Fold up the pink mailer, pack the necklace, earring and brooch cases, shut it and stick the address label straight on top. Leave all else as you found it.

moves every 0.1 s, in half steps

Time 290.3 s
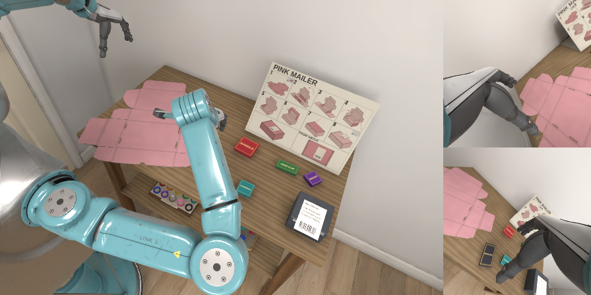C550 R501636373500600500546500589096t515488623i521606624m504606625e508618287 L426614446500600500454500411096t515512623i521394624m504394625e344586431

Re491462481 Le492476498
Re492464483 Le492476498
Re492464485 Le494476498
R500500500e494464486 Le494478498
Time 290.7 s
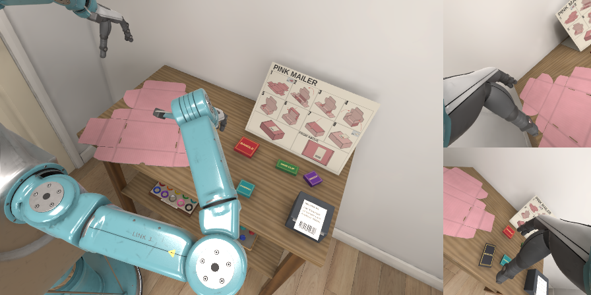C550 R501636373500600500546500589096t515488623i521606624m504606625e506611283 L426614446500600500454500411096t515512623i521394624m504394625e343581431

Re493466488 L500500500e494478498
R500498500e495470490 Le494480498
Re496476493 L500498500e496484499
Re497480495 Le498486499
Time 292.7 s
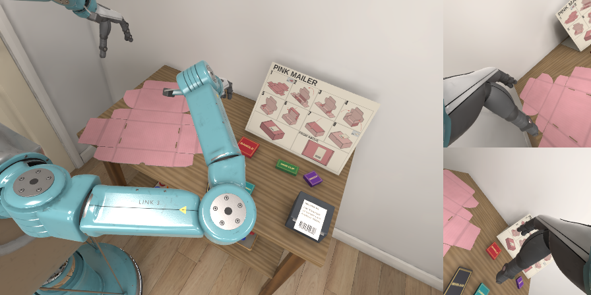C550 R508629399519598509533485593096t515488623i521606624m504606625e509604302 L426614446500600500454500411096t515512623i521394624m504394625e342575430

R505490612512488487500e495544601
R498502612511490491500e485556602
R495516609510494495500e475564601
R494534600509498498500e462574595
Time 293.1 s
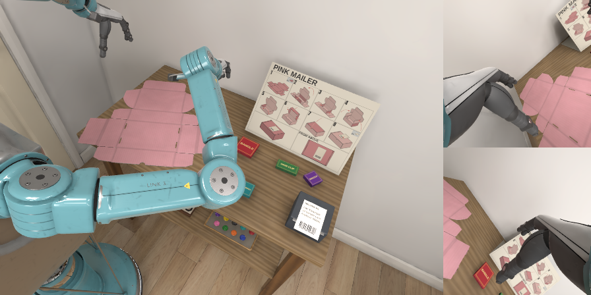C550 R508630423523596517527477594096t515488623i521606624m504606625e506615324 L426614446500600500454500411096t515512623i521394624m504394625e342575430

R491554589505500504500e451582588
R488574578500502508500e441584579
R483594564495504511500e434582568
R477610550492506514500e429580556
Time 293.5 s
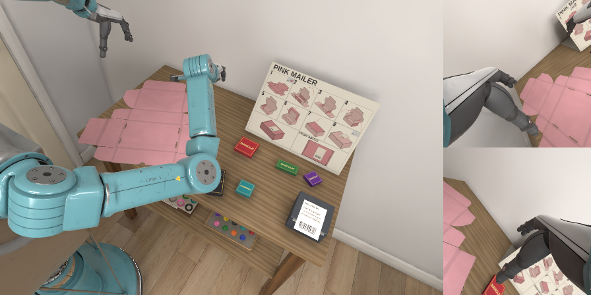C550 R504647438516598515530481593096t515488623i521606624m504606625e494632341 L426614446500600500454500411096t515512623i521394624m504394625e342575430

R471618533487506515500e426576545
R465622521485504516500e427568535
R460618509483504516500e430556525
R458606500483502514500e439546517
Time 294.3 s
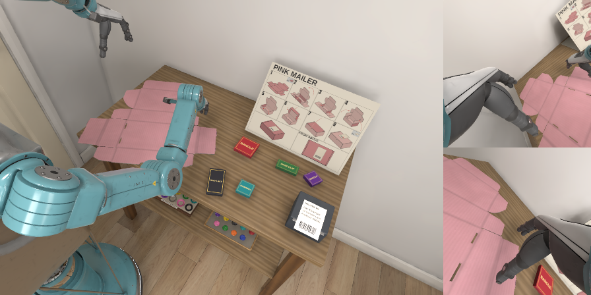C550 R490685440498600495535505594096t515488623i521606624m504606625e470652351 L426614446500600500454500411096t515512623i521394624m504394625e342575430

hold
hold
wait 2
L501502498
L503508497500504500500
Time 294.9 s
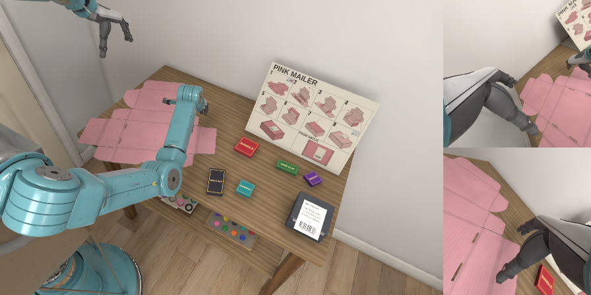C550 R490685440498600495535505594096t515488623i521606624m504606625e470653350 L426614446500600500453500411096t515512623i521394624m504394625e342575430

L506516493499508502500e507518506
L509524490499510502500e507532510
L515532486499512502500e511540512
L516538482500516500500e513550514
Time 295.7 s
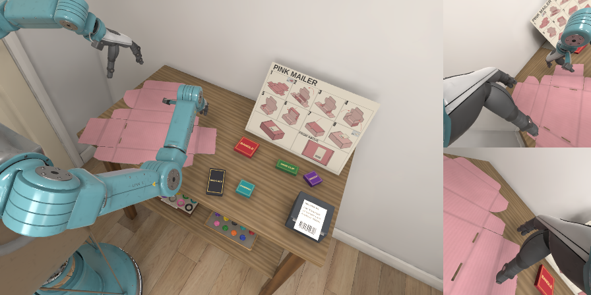C550 R490685440498600495535505594096t515488623i521606624m504606625e470653351 L432630439500600499435499424096t515512623i521394624m504394625e346595434

L513550479500516494500e506596502
L508550481498514491500e504602495
L502550486498512491500e499608489
L496550493498506491500e495608480
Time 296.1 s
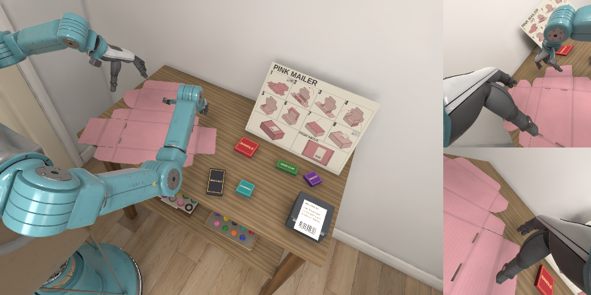C550 R490685440498600495535505594096t515488623i521606624m504606625e470653351 L434641435506600498428503430096t515512623i521394624m504394625e346617434

L490550499499502489500e491608472
L480552505499496489500e485608464
L469556512498492493500e481606457
L459558517497488495500e478598448
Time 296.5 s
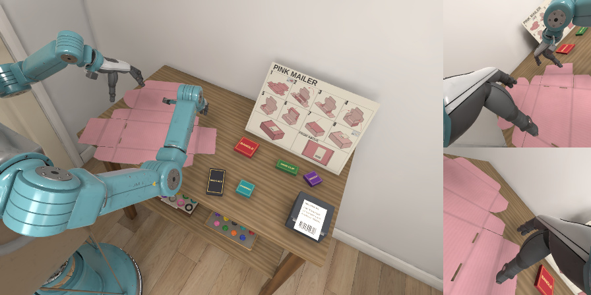C550 R490685440498600495535505594096t515488623i521606624m504606625e470653351 L429652437512599497431506428096t515512623i521394624m504394625e343640426

L450560521499484498500e473592442
L441562524500480500500e472584440
L433566524499478504500e470578437
L427568522498478508500e469568435
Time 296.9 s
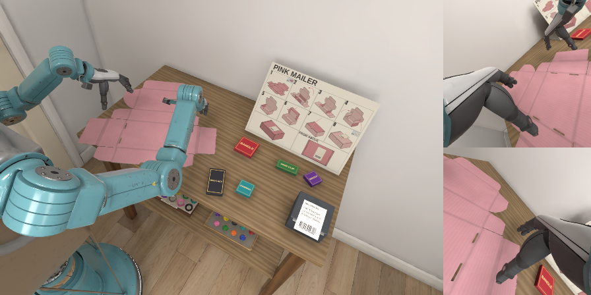C550 R490685440498600495535505594096t515488623i521606624m504606625e470653351 L416665442512599498442505418096t515512623i521394624m504394625e337658414

L422566517497476510500e469558437
R500500500 L421562512497478512500e470548439
L422556509497480512500e473540444
L427550506497480512500e475532449
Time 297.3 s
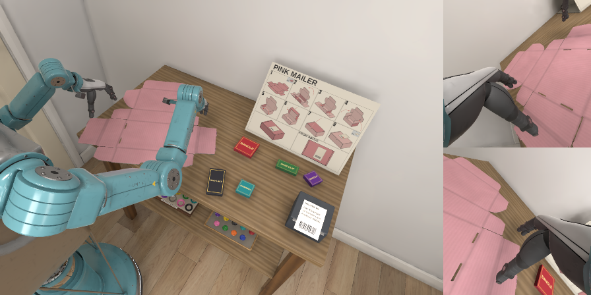C550 R490685440498600495535505594096t515488623i521606624m504606625e470653351 L399678444505600496456499410096t515512623i521394624m504394625e331669400

L437544502499482512500e478524456
L446536499499488510500e483518464
L459526498498490508500e487512473
L473516500498494506500e492508483
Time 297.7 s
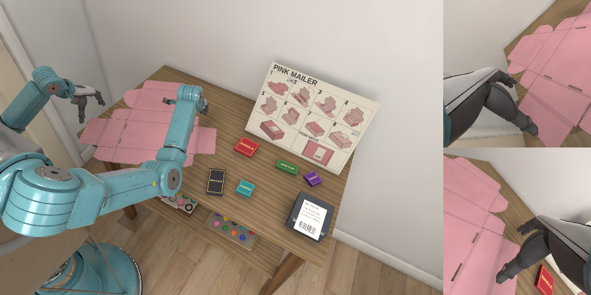C550 R490685440498600495535505594096t515488623i521606624m504606625e470653351 L388685444500600495465495407096t515512623i521394624m504394625e326673392

L485508500
L496504499499498502500
L500500500
hold
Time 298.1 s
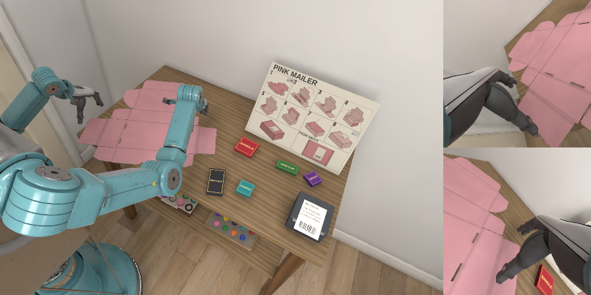C550 R490685440498600495535505594096t515488623i521606624m504606625e470653351 L387685444498600495466495406096t515512623i521394624m504394625e326674391

hold
R504532509e506494502 L497532510
R506564521e502490507 L496564520500502500500
R507572525 L497572526
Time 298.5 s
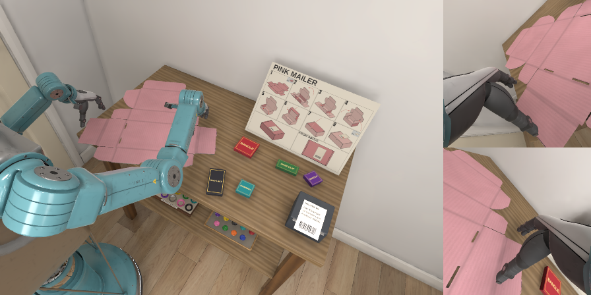C550 R491694443498600495535505594096t515488623i521606624m504606625e470651351 L386694447498600495465494407096t515512623i521394624m504394625e324674390

R503560526 L499562525
R501550519 L501550519
R501538511 L501540511
R501530504 L501530504
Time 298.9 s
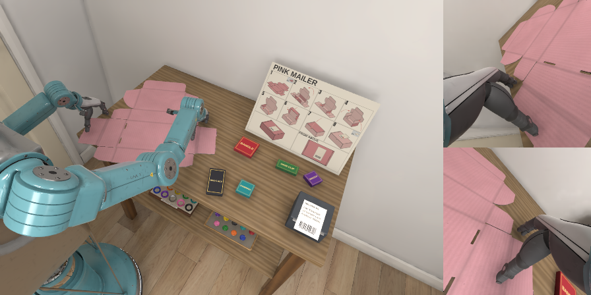C550 R491704446498600495535505594096t515488623i521606624m504606625e467649356 L386704450498600495465494407096t515512623i521394624m504394625e323675388

R499524502 L500524500
R499514502 L500514500
hold
hold
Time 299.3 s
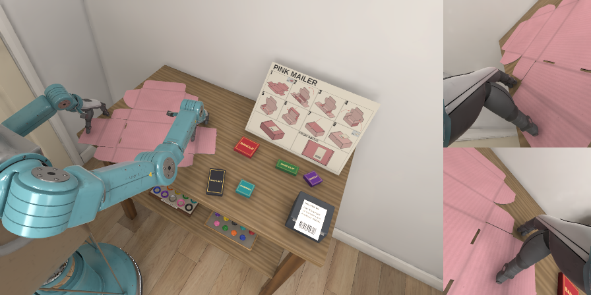C550 R491705447499600497535503594096t515488623i521606624m504605625e467649356 L387705450499600497465497406096t515512623i521394624m504394625e322675387

R499510498
Rm501503500 Lm500499501
hold
L501508498
R491506489m501503501 L505506491m500498501
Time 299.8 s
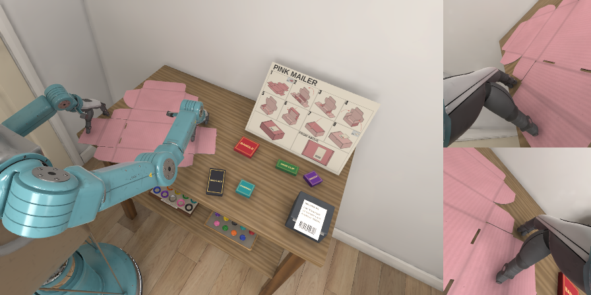C550 R491705447499600497535503594096t515488623i521606624m504605625e467650356 L387705450499600497465497406096t515512623i521394624m504394625e322675387

R483504478 L509504482
R479502465496502501500 L508502479
R479502450 L503502484496504501500m502502501
R479502436498504501500m500496501 L494502492498508501500
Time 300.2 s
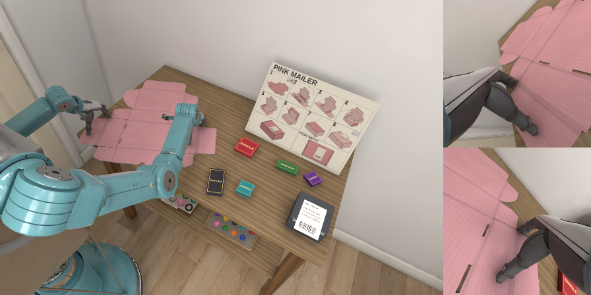C550 R487705440499600496536504593096t515488623i521606624m505610625e467657348 L388705447499600496464496407096t515512623i521394624m503390625e322676385

R480502427498508501500m500496501 L490502497498508501500m502504501
R477502422498508501500m500495500 L490502499498508501500m501505500
R475502422498508501500 L490502499498508501500
R474504424498508501500m500496500 L490502497498508501500m500505500
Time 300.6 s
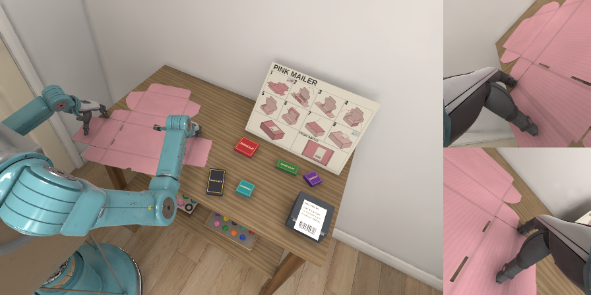C550 R483705425499600497541504591096t515488623i521606624m505607625e467666333 L386705447498600496459496409096t515512623i521394624m505393625e319675386

R474502426498508501500 L490502497498508501500
R472502425498508501500 L493502496498508501500m499503501
R470502425498508501500 L495502496498506501500m499503501
R468502424498508501500m499498500 L495502494498506499500
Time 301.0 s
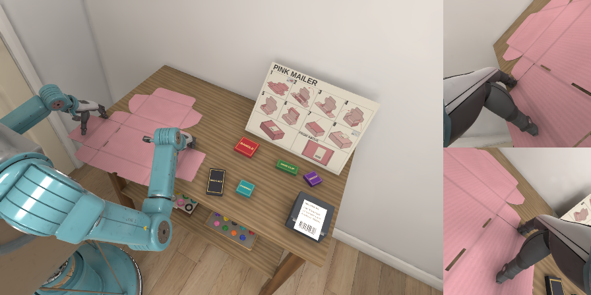C550 R477705410498600497546504589096t515488623i521606624m505606625e465671319 L385705447498600496454495411096t515512623i521394624m505394625e317675386

R469502426498508501500 L495504494498508499500
R470502437498506501500e495508446 L498504493499506502500
R477502450496504501500 L500504494499506502500
R486502469i500499500m500500501 L499504496498504501500
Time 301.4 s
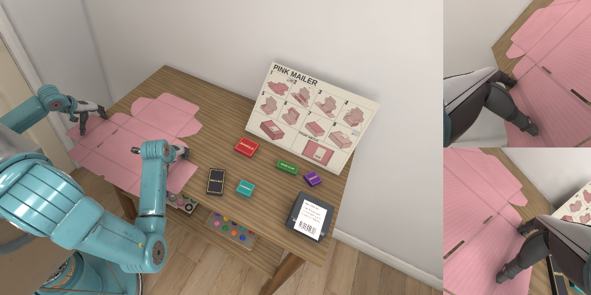C550 R471705397498600496549504587096t515488623i521606624m504605625e464673307 L384705446498600497450496413096t515512623i521394624m504394625e315675386

R496502486498502501500
hold
R501504498
R500498500t500502501i500492502m500496500 L501498496m500502501
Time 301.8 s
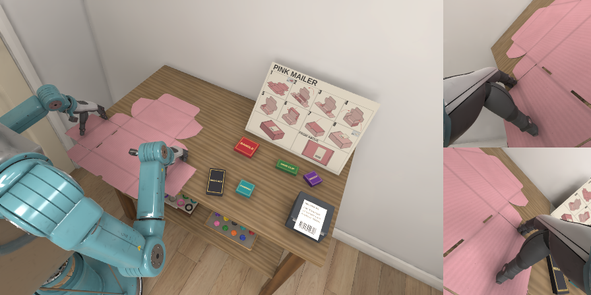C550 R470705396498600496550504587096t515488623i521606624m504607625e463674306 L384705446498600496450496414096t515512623i521394624m504394625e315674386

R510472503498502506500t500508502i500487502m500491500 L506476493498506499500
R519444508501506511500t500512501i500484501m500488500 L514452489501512496500
R521450514506512521500t500513501i500489500m500489500 L522460473504522493500m500499499
R520474518509518528500t500510500i500497500m500490500 L534482454507530492500m500498499
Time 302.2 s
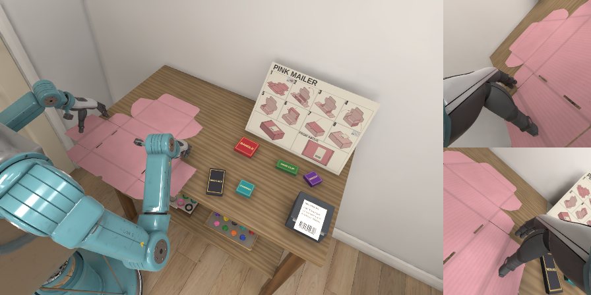C550 R473696398487599499555508583076t515501626i521589625m504594626e465673309 L388698441501600498440499420096t515512623i521394624m504395626e315674388

R519488520509520532500i500499500m500495500 L539496445507534492500
R517490520511520534500t500503498i500499500m500496500 L540496443507534490500
R517490520511520534500t500502501i500493500m500496500 L540496443507534490500
R520490518511520532500t500501500i500499500m500498500 L539498445507534490500
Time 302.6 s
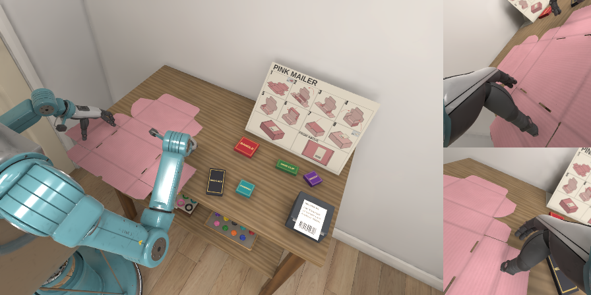C550 R476694403463592510563517576067t515505625i521586626m504588626e464673313 L397697429508600503422508438096t515512623i521394624m504394625e312675385

R520492518509520532500t500507500i500496500m500498500 L539498445505536489500
R518492518509520532500t501518498i500492499m500495499 L539498445505536489500
R515492519511520532500t500499500i500502500m500501500 L539496445507534490500
R517492520511520532500t500494500 L539498445507534490500
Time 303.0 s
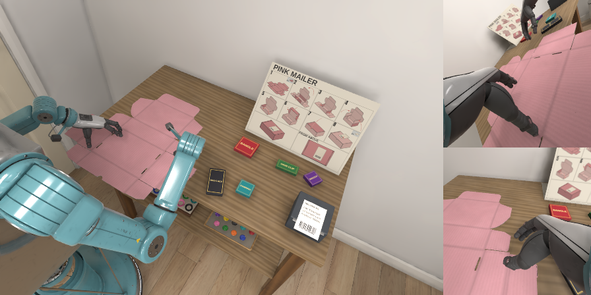C550 R479691407445580523568527568056t516513625i521583625m504586625e463673316 L405696418516599505410517460096t515512623i521394624m504394625e311674384

R517492520511520532500 L539500447507534490500
R517494520509520534500 L535504452505532489500
R516494517509520534500 L524518467504522493500
R516494517509520532500e500498508 L513532483501510496500
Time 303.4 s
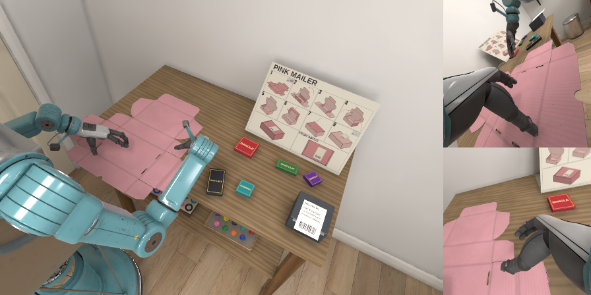C550 R482689412431562537569540560067t515506625i521588626m504588626e461673320 L412699409523597506405524479096t515512623i521394624m504394625e310674384

R513494518509522532500e508496500 L504536493
R513496518509520532500 L501530498500502500500
R513502520505518533500e503496511 L500526500
R510510522498516535500e513492512 L499526502500500500500
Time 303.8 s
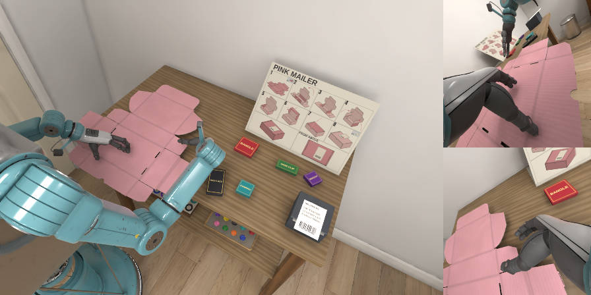C550 R485688416425543550565554552068t515505625i521588626m504588626e462672322 L412705409523597505405524480096t515512623i521394624m504394625e310674383

R508518523494514536500e516490517 L499516502
R505524524490514535500
R505526526488512534500 L498506499
R500524527486510533500
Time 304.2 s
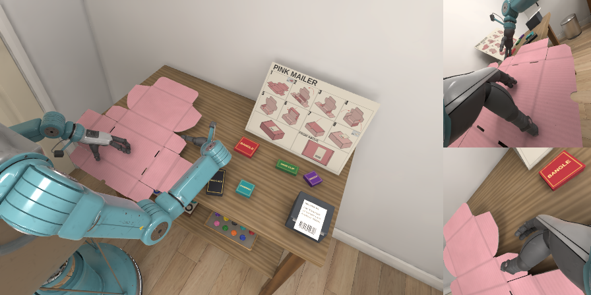C550 R486692422420526555553574542068t515505625i521588626m504588626e464670327 L412706409524597505405524480096t515512623i521394624m504394625e310675383

R478516533491506522500e504490522
R453506540499504512500e500496506
R441502543504502509500e500500500
R440498541505500512500e499500504 Lm501500501
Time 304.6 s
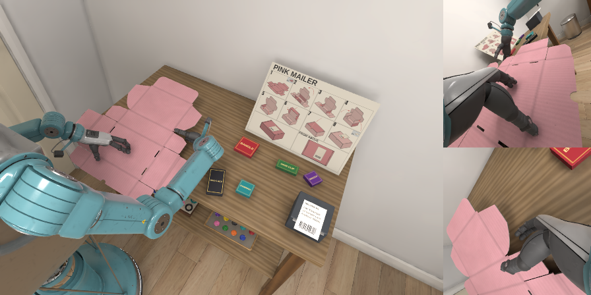C550 R476693430419518556545580540068t515505625i521588626m504588626e465668330 L412706409524597505405524480096t515512623i521394624m504393625e310674383

R445496538509500519500e493500508
R450492535512502522500e493500510
R470494523509502517500e496500505
hold
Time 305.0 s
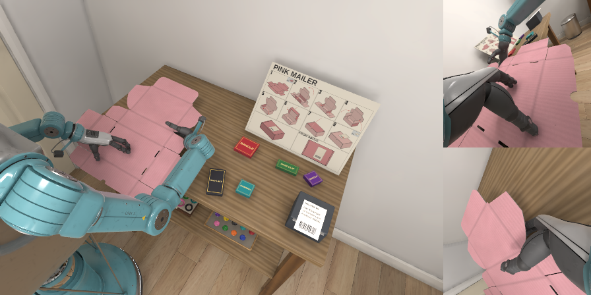C550 R468692436418503557535582545068t515505625i521588626m504588626e464668332 L412705409524597505405524480096t515512623i521394624m504393626e310675383

R500500500
hold
R500500500 L500504500m500501500
L503488503
R500500500 L507472504499500502500
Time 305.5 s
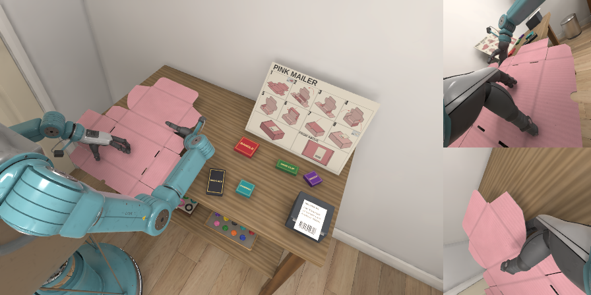C550 R468692436418503557535582545068t515505625i521588626m504588626e464668332 L412705409523597505405524480096t515512623i521394624m504394626e310675383

R497498495501500498500 L507466510497500510500
R494496492503498497500 L507470519497500518500
R495498494 L505480526495500526500
L504488530493500531500
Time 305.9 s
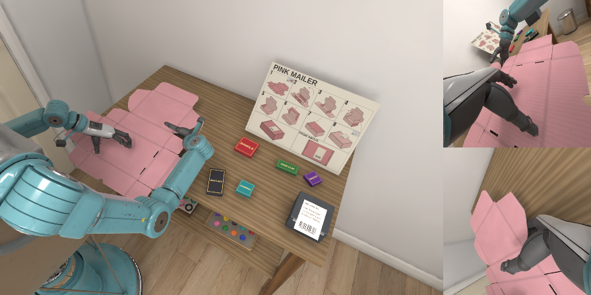C550 R467691435418504557536581546068t515505625i521588626m504588626e464669330 L413699412512599503403512480096t515512623i521394624m504394626e317674390

L504494530493500531500
L503502526494500527500
L500516515497500518500
L500530506500500508500
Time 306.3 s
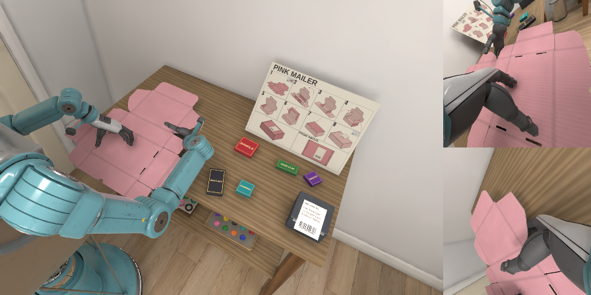C550 R467691435418504557536581546068t515505625i521588626m504588626e464669330 L413700417493600499402493479096t515512623i521394624m504394626e327671397

R498498499 L499534502499500504500
R499494498502500499500 L498532499
R491480487512500489500i501498500 L496524499
R485462475521500479500
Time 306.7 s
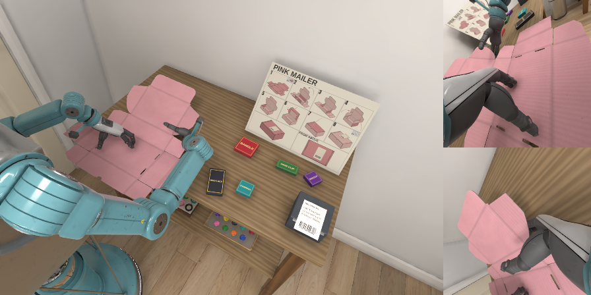C550 R466690434418504557538578549069t515505625i520590625m504589626e463670328 L413704418493600499402493479096t515512623i521394624m504394625e326671397

R477456464526498474500i501497500
R474460459527496472500i501497500 Lm499500501
R472468454525496472500i501497500
R470474452525496472500i501497500m500498500
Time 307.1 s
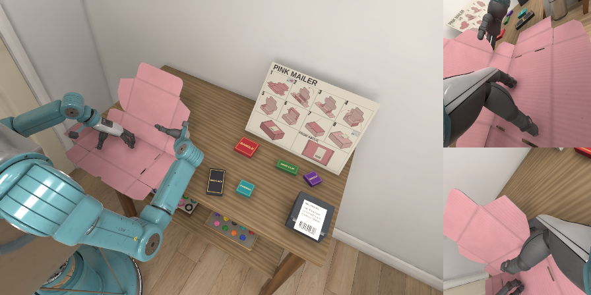C550 R461682425419510557551559562069t515505625i521589625m504590626e459675315 L413704418493600499402493479096t515512623i521394624m504394625e326671396

R468482451523494471500i500497500m500497500
R468488453521494471500m500497499 Lm500500501
R470496454519494472500
R470500454516494475500m499496499
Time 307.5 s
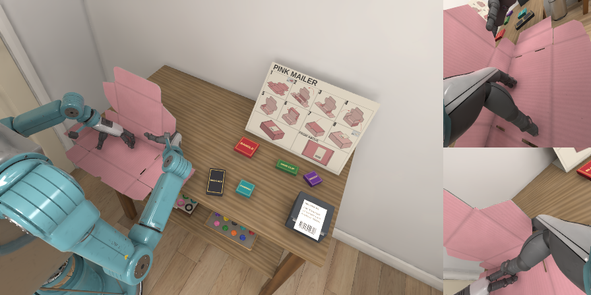C550 R454679415420518557559537572068t515505625i521586625m504590625e454677303 L413704418493600499402493480096t515512623i521394624m504394625e326671396

R472506454513494479500
R474508459509496482500i500501500
R485506475505498489500m500496500
R497502495501498498500 Lm498500501
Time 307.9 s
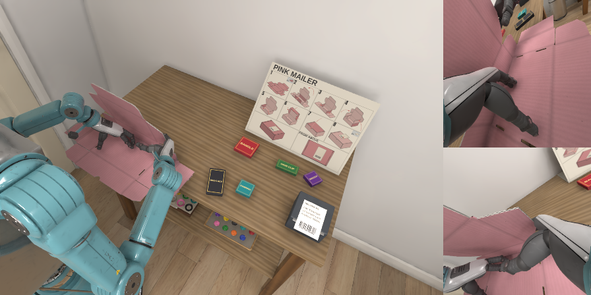C550 R449681407421524556561523576068t515505625i521587625m504590625e451676293 L413704418493600499402493480096t515512623i521394624m505394625e326671396

R519498528492502514500i500501500m500495499
R534496556484506527500
R540498564480506532500m500497500
R539506557480506532500
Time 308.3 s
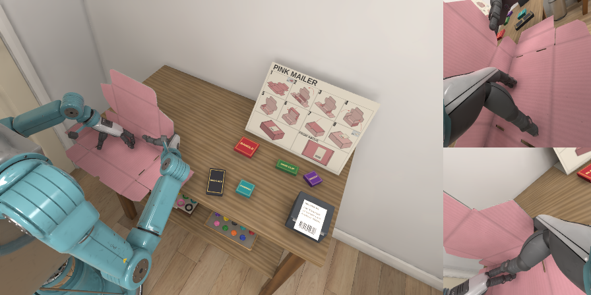C550 R455680416419517556558539572066t515505625i522588625m504586624e455677303 L413704418494600499402493480096t515512623i521394624m505394625e326671396

R536514548484504525500 Lm498499501
R530520540490500512500i499501500m500502500
R525532528500496492500m500503500
R522540517511494476500 Lm498499500
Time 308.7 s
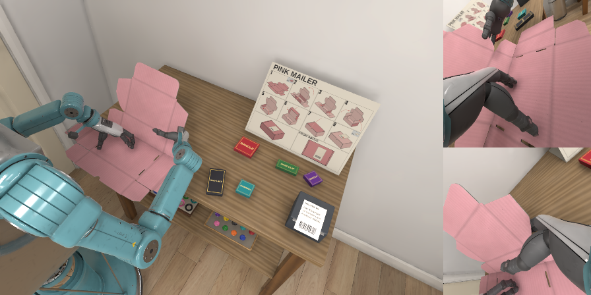C550 R461684424417514555554548569067t515505625i521588625m504586625e460675314 L413704418494600499402493480096t515512623i521394624m505394626e326671396

R520544510516492467500
R519544506516490465500
R521540498515488465500 L498512501
R524534488512488466500
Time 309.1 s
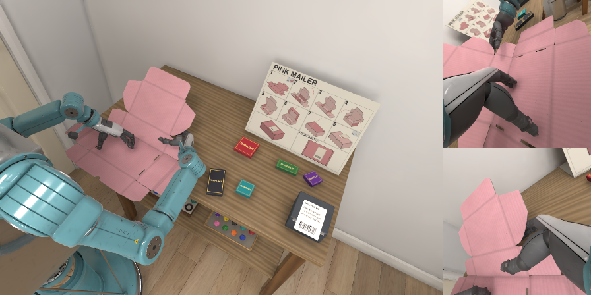C550 R465693425418528551557526578068t515505625i521588625m504588625e461674315 L413704418493600499402493480096t515512623i521394624m504394625e326671396

R524530482510488465500 Lm497499501
R526530474510486465500
R532528463508484465500
R533524458507484469500
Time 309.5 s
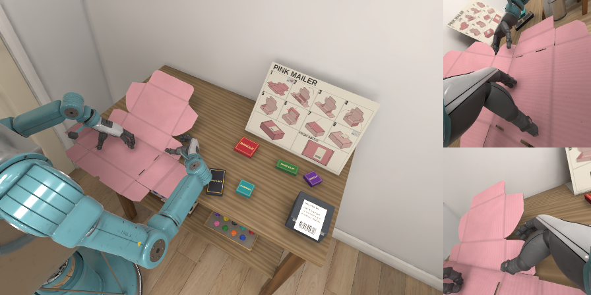C550 R471700419423544546553506584068t515505625i521588625m504588625e464673312 L413704417493600499402493480096t515512623i521394624m504394625e326671396

R524514469504490480500
hold
Lm498498500
hold
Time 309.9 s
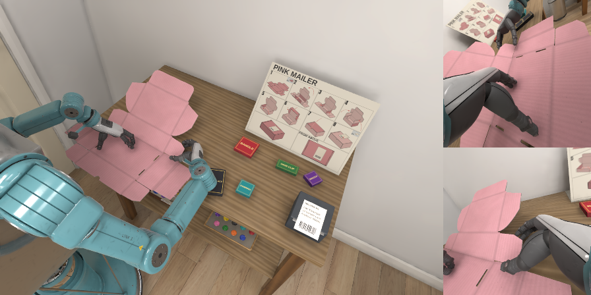C550 R474702415425550543550500587068t515505625i521588625m504588625e466672310 L413704417493600499402493480096t515512623i521394624m504394625e326671396

hold
hold
R501502502 Lm499498501
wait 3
R489494482500502500500 Lm498497500
